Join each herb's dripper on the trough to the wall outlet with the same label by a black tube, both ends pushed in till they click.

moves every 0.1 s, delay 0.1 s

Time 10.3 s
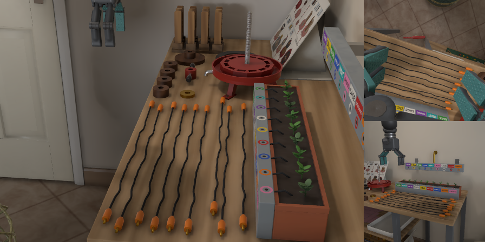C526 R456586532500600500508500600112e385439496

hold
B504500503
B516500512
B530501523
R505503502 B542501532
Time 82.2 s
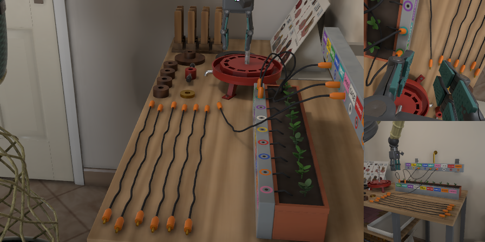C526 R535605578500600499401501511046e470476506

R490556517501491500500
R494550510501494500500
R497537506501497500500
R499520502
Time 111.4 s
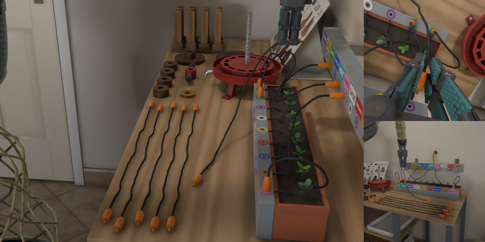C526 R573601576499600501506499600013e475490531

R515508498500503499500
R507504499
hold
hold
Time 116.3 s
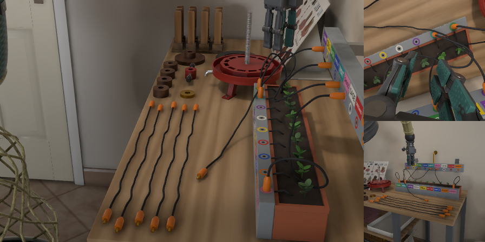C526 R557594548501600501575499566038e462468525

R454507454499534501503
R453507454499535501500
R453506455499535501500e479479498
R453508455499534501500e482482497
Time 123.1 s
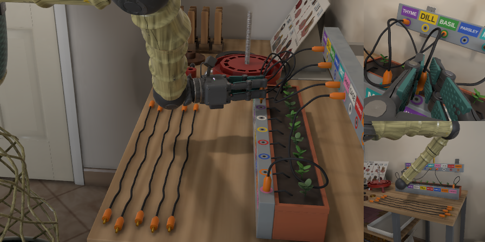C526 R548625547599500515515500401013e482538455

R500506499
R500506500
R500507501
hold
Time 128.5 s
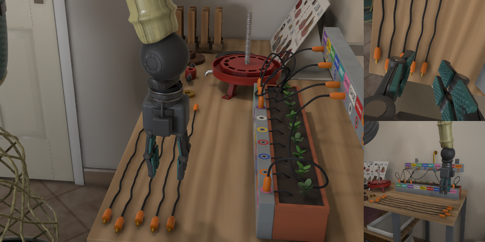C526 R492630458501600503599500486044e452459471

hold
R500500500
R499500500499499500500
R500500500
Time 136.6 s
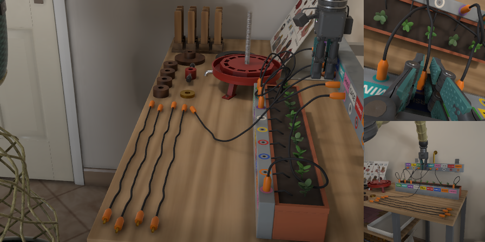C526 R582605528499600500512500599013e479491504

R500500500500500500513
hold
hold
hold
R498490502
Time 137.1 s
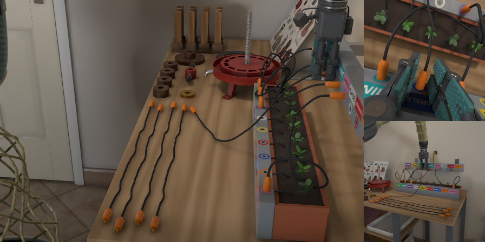C526 R582605527499600500512500599026e479492504

R493467504499498500500
R484454509499492500504
R470468521500480500500
R459490530500470500500
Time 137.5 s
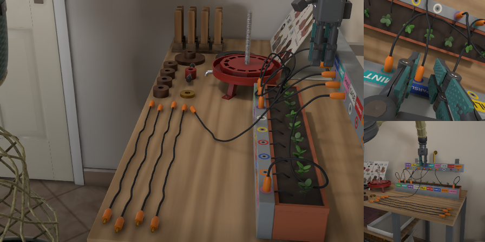C526 R579594529499600499506501600030e475483504

R457503533500466500500
R458506533500466501506
R457506532500467501500e490485494
R457505533501466501500e491487493
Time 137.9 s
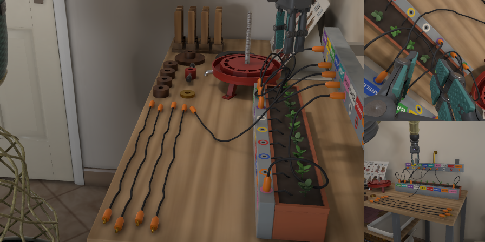C526 R561593543500600499460501592036e467471504

R457506532501466501503e492489495
R458506532501466500506e492491497
R457506533501467500500e494492498
R457508533500467501500e497496500
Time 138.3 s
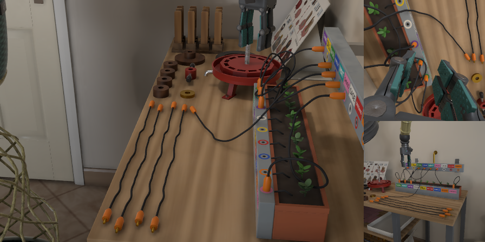C526 R543595557501600499420501560042e463466502

R458513533500467501500
R459524531500468501504
R463537528501471501500
R468548523501476501500
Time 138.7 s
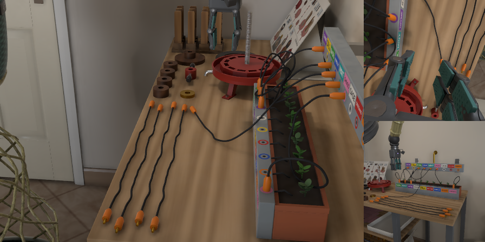C526 R525602571501600499401501515046e463465505

R475555519501481500500
R480555515500484500500
R485546511500488500500
R490533507501493500500e511520511
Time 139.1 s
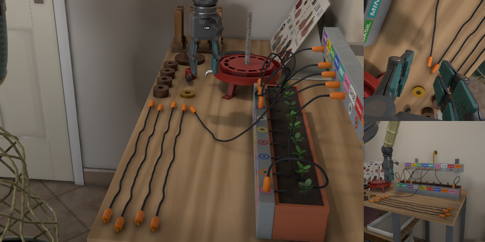C526 R513624579500600500401500483046e469476514

R495515503501497500500e506511502
hold
hold
hold
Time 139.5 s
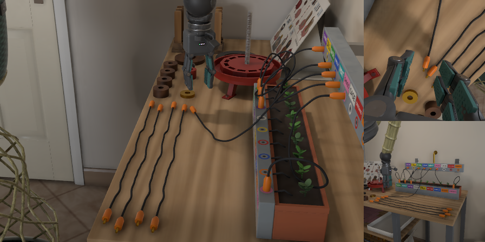C526 R510633581500600500403500477046e472481517

hold
R500500500
R501500500
hold
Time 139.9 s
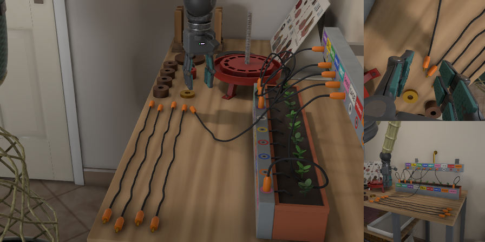C526 R510633581500600500403500477046e472481517

hold
hold
R498514499500500500484
R496529498500499500472
R495540498
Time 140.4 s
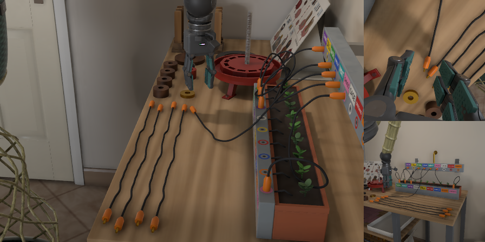C526 R510635581500600500403500477045e473482517

R497540498499499500500
R497529499
R499517499
R500510500
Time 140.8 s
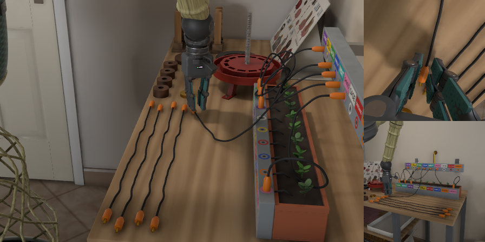C526 R509651580500600499403500475018e477492524

R500508500
R500507501
R499506501
R499504500
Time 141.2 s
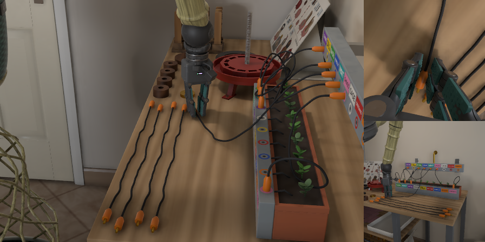C526 R509655580500600500403500475018e478495526

R500503499
hold
hold
R500502499500500500491
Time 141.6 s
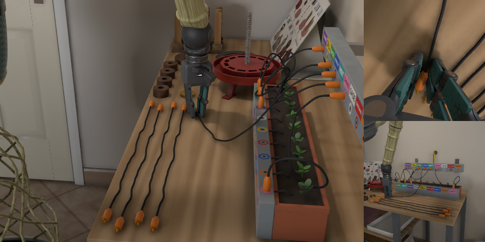C526 R509655581500600500403500475018e478495526

R500502499500500500491
R500502500499500500492
R500502500499500500493
R500502500500500500493
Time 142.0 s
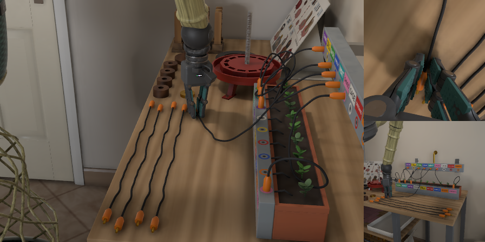C526 R509656580500600500403500475013e478495526

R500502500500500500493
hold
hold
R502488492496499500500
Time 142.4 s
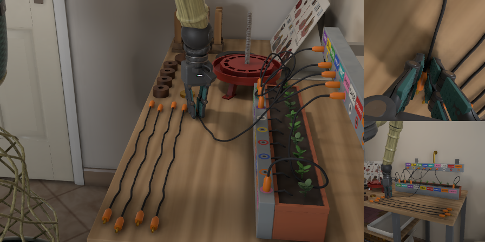C526 R509656580500600500403500475013e478495526

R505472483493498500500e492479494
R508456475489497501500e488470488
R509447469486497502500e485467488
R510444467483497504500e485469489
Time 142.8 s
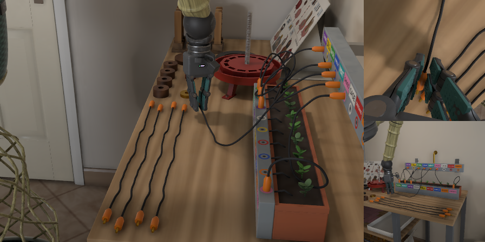C526 R511645574500600491404498473013e475488523

R510444466482498507500e487475492
R511446463479499510500e490483498
R512449459477501512500
R514454454474503512500
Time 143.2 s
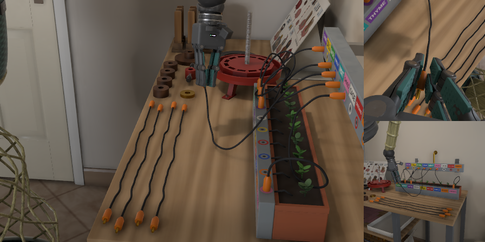C526 R515621559492594466406482472013e469476519

R515459450471504511500
R517466445470503507500
R518473442471501501500e498507525
R519478439473495493500e493499524
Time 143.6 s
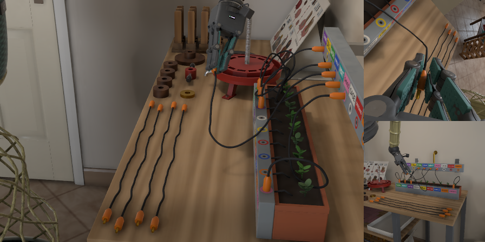C526 R522604537477572434409460488013e467476526

R520481439477489486500e487491525
R519483444482482481500e480483526
R518485448485477479500e478482525
R516487454488474480500e484484510
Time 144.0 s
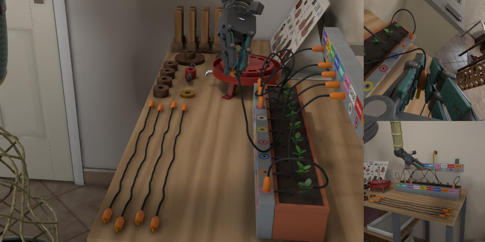C526 R530596511498549413405473487013e463473535

R515491459490474482500e491490504
R514499465491476485500e501500498
R512507472491479487500e509512500
R512521478491480488500e519528502
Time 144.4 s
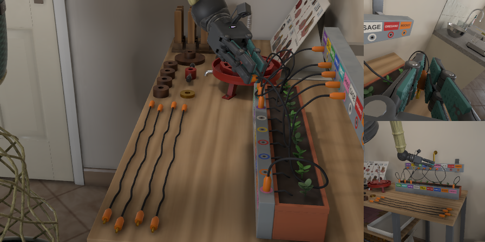C526 R537592493540529413410493456013e459469537

R511533483490482489500e530541494
R508545490491485491500e534553498
R506551495493489493500e530558508
R504546500495492494500e523554512
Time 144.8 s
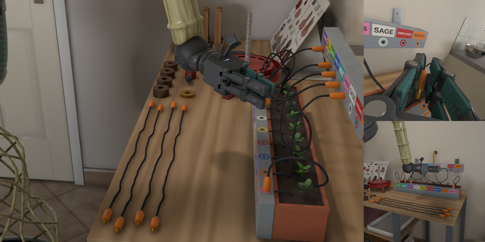C526 R541605485564510424424499436013e470484536

R502536503496495496500e517545508
R501525502497497497500
R500517500499498498500
R500509500
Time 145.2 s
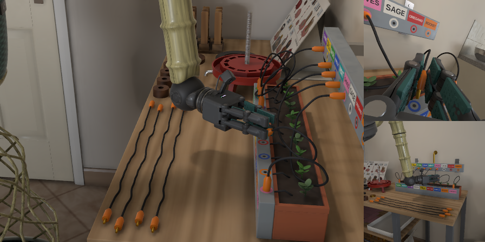C526 R543621485570500429429500430013e478504540

hold
hold
hold
R495486501
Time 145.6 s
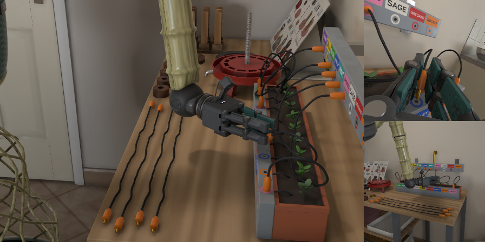C526 R543623485571500430430500429013e478506540

R490470501499500500500e492468488
R484453503e488452475
R481446505501501501500e478444484
R480450517504503504500e470442497
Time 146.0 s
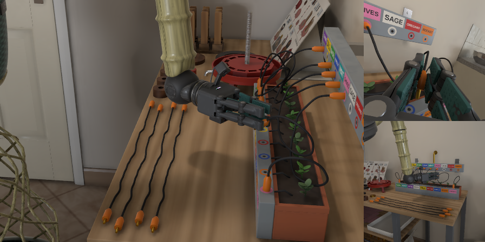C526 R539612486571500430430499429013e475494536

R481461534507506506500e468447501
R484480549510509509500e474461500
R488498558513511512500e482475498
R491507561516512513500e491486493
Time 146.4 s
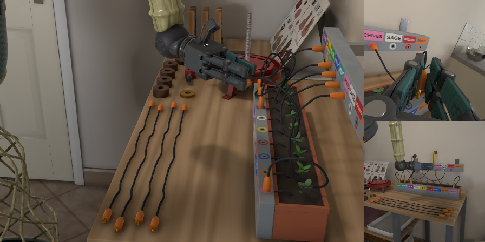C526 R531596499565513425425500434013e463472535

R491510563517512512500e497493491
R490513564517511511500e503500491
R490516563517511510500e509508492
R491520561518511509500e513514493
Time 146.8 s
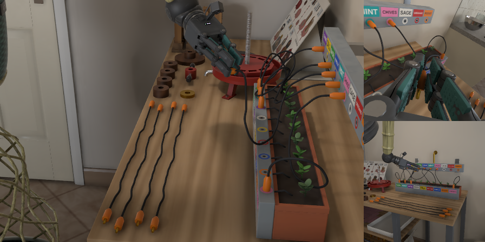C526 R526600526547541422414500448013e461469532

R491524561518511509500e516519494
R491527560518511508500e518524496
R491529559518511507500e518527498
R491530558518510506500e517529499
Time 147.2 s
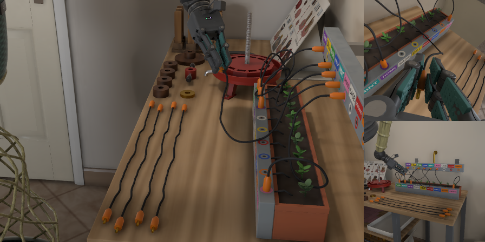C526 R523609552528565429407500463013e467477531

R491532557518510506500e517531501
R492538551516509505500e518535504
R494546542514508503500e517538506
R496556526509505501500e516542510
